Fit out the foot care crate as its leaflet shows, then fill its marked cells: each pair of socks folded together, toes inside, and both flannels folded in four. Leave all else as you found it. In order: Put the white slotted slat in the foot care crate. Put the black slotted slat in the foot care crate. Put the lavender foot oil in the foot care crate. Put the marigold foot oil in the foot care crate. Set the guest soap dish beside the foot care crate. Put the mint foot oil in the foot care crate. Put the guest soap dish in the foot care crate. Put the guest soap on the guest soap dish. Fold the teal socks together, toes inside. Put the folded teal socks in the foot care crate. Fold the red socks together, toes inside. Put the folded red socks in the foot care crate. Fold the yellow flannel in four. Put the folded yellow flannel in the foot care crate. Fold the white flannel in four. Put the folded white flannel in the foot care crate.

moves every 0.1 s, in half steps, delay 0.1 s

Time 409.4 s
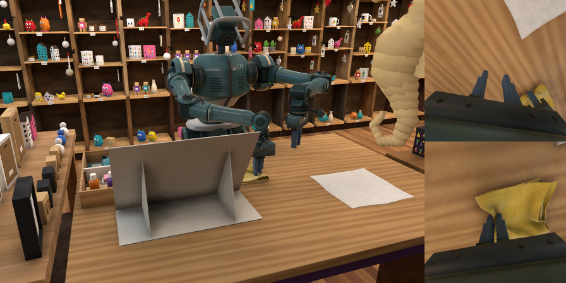C519 R543641548496600498405496470006e476580578 L585619569500600500446500416031e623567633

R496508501
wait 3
R496506501
hold
R496508501502500502490
hold
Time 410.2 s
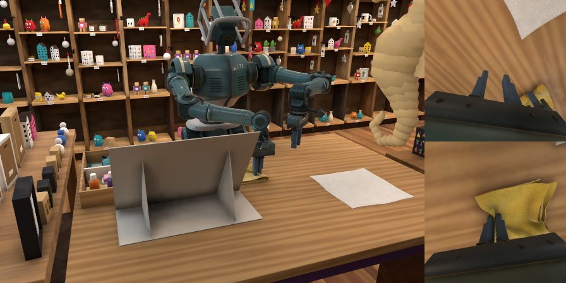C519 R543641548496600498405495470004e476580578 L585619569500600500446500416031e623567633

hold
R498508500500500500500
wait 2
R496492503
R494476503
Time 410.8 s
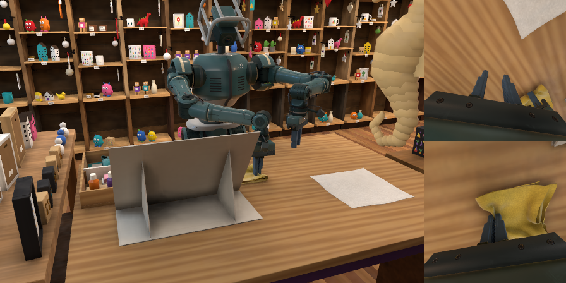C519 R543641548496600498405495470003e476580578 L585619569500600500446500416031e623567633

R492466501
R494460501
R496460501
R494460501
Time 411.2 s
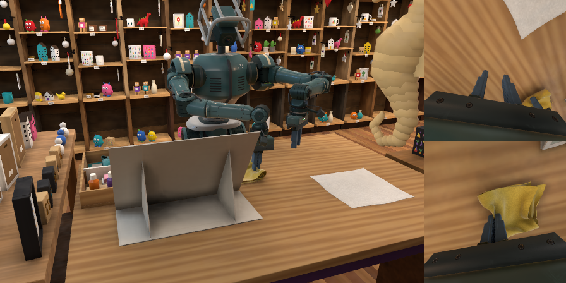C519 R542633548496600498405495470003e474576577 L585619569500600500446500416031e623567633

R490458499
R486456500502500498500
R484454500
R480454501502498498500
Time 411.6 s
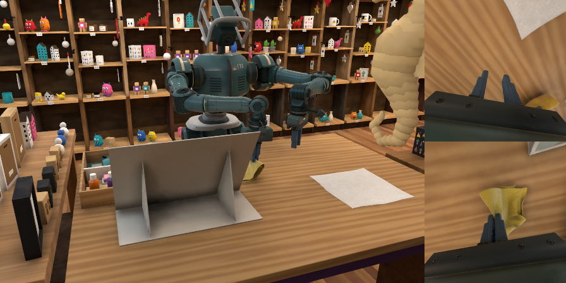C519 R539624548497600499405496470003e470572575 L585619569500600500446500416031e623567633

R480454501501498496500
R478454499503500495500
R473456498
R467458497502500498500
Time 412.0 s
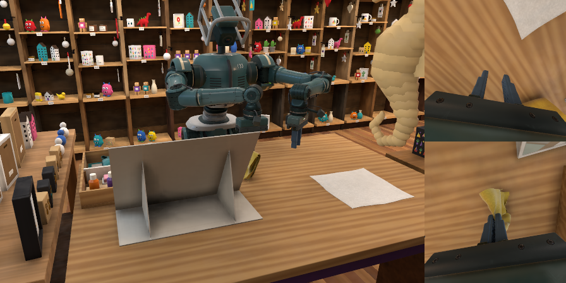C519 R535615548499600500405499469003e464568574 L585619569500600500446500416031e623567633

R461462496
R455464495
R452466493
R450466491e456470501
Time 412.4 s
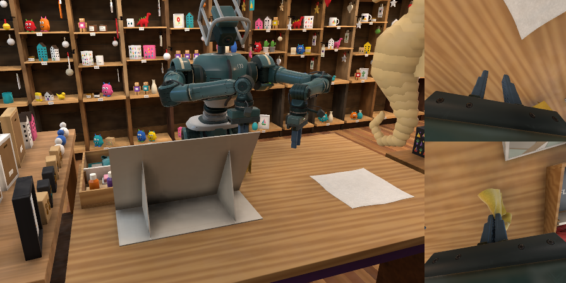C519 R527607548500600500405500469003e458566574 L585619569500600500446500416031e623567633

R450466491e456468501
R452468491e462474504
R471482496
R490492498
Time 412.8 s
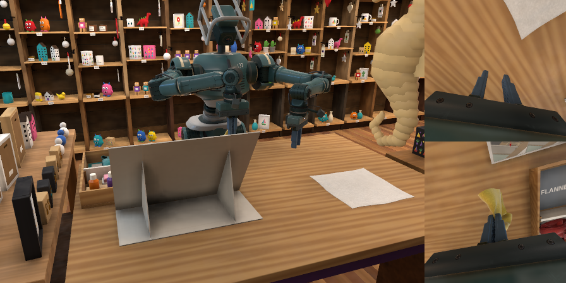C519 R516600546500600500405500469003e448560575 L585619569500600500446500416031e623567633

R500498500
hold
hold
hold
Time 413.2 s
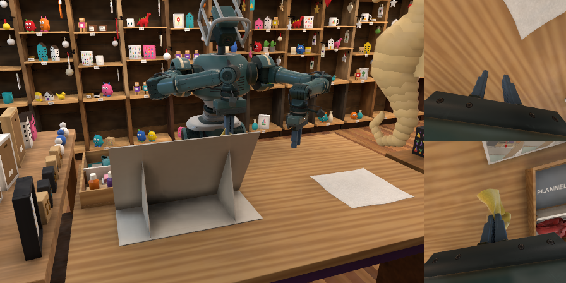C519 R516599545500600501405500469003e448560574 L585619569500600500446500416031e623567633

R500502500
hold
hold
hold
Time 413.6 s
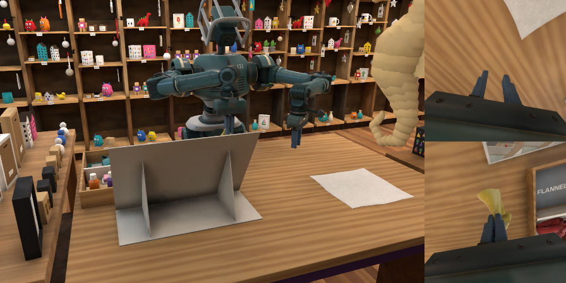C519 R516600545500600501405500469003e448560574 L585619569500600500446500416031e623567633

hold
hold
hold
hold
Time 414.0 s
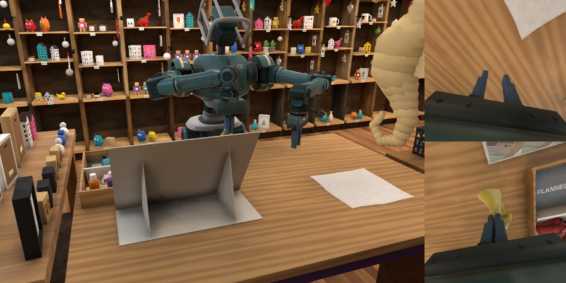C519 R516600545500600501405500469003e448560574 L585619569500600500446500416031e623567633

hold
hold
hold
hold
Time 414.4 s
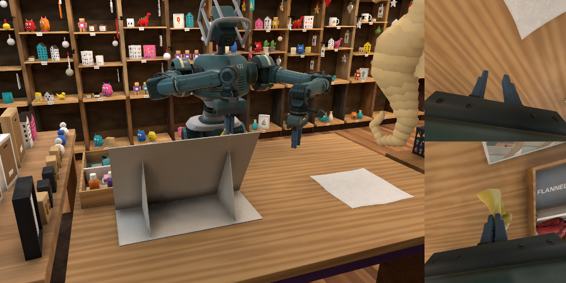C519 R516600545500600501405500469003e448560574 L585619569500600500446500416031e623567633

hold
R477512497
R453526495
R440532493
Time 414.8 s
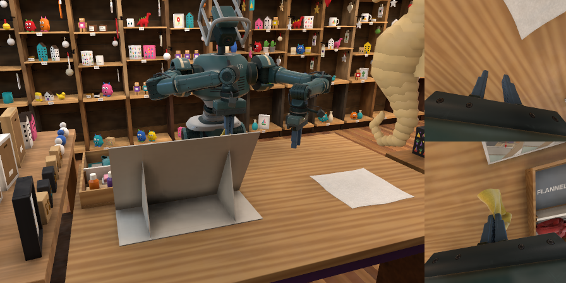C519 R513601545500600500405500469003e444562575 L585619569500600500446500416031e623567633

R442530492
R444530492
R444530492498500500500
R446526492
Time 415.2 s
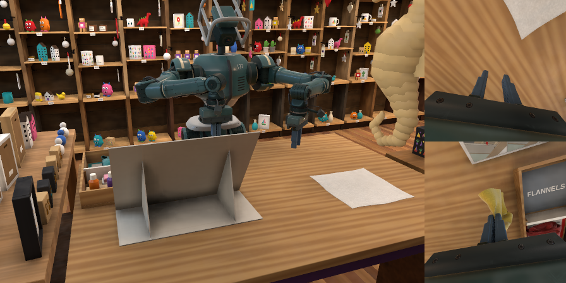C519 R502607544500600501405500469003e436564577 L585619569500600500446500416031e623567633

R448522492
R452520489
R454518487
R456518486
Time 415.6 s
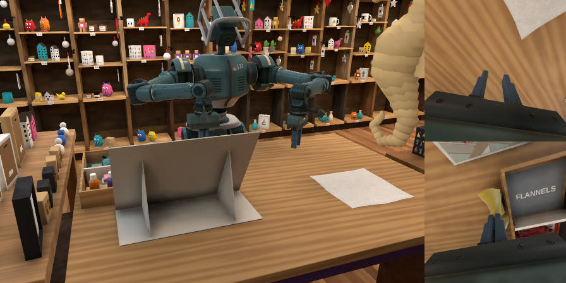C519 R490613541500600500405500469003e425567581 L585619569500600500446500416031e623567633

R455518484
R455516484
R456516486
R456516486
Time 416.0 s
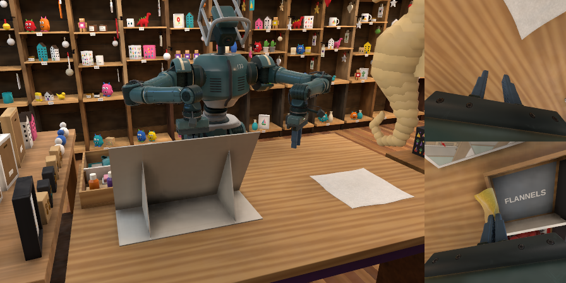C519 R480616538500600500405500469003e420568584 L585619569500600500446500416031e623567633

R457516486
R459514486
R460514488
R458516488500500498500
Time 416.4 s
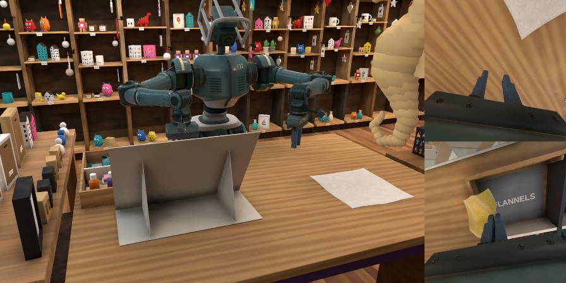C519 R471619535500600500405500469003e416569587 L585619569500600500446500416031e623567633

R458516488
R462516488
R464516487
R468520489
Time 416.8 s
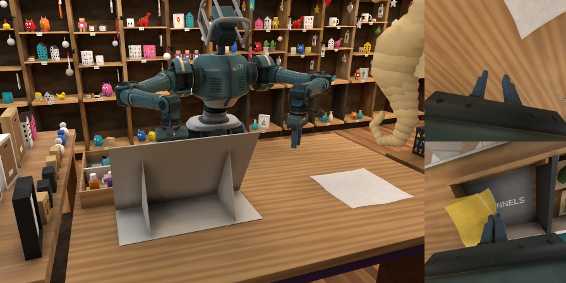C519 R463623533501600500405500469003e412570589 L585619569500600500446500416031e623567633

R473522492
R477522493
R479522493
R479522493
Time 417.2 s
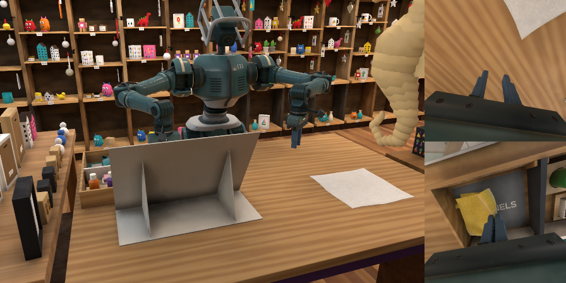C519 R457627531500600500405500469003e411571591 L585619569500600500446500416031e623567633

R481522495
R485522496
R489522496
R491522495
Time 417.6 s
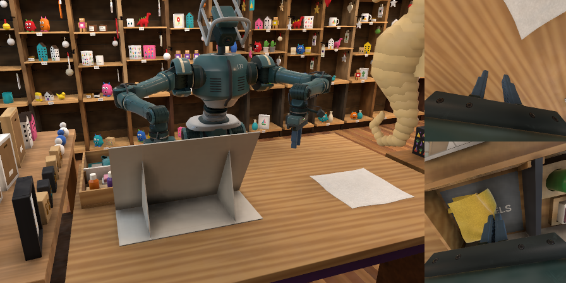C519 R454632530500600500405500469003e410572591 L585619569500600500446500416031e623567633

R493520497
R492520499
R492520499
R494514499
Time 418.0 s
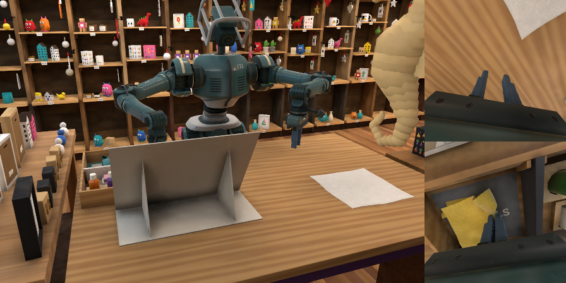C519 R452636529500600500405500469003e410574592 L585619569500600500446500416031e623567633

hold
hold
R500502502502500502515
R500500502
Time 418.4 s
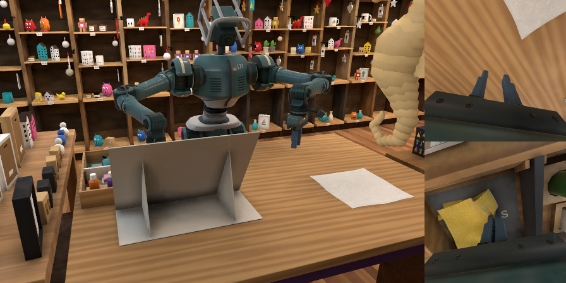C519 R451637529500600500405500469005e410574592 L585619569500600500446500416031e623567633

R498498500502502502500
R494496499
R489496496500500500500
R485498494
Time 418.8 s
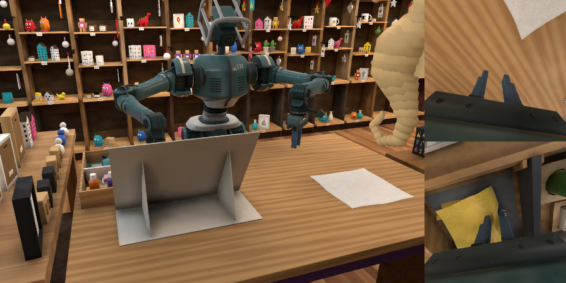C519 R450637529499600501405500470018e410574591 L585619569500600500446500416031e623567633

R483498494
R481498495
R483492494
R487484496
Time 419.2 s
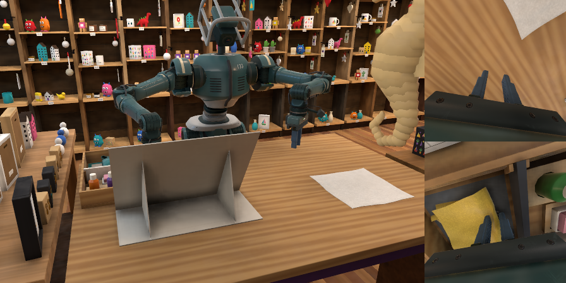C519 R446636528500600500405500469018e409573592 L585619569500600500446500416031e623567633

R493470497
R498458500
R502450502
R505450503500498500503
